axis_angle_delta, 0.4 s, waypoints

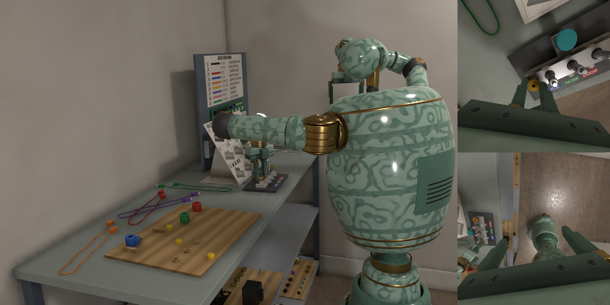R 408 -236 332, 0 0 -100, -57 -82 0, 110. L 514 141 66, 1 -1 -100, -5 -100 1, 25. Base. Camera -746 1047 537, 83 -50 -23, -53 -85 -6

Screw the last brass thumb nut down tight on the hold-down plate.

right position: 0.0 0.0 0.0
left position: 0.0 0.0 0.0; rotation: 0.01 -0.01 -1.00 48.9; gripper: 0.0
base: 0.0 0.0 0.0
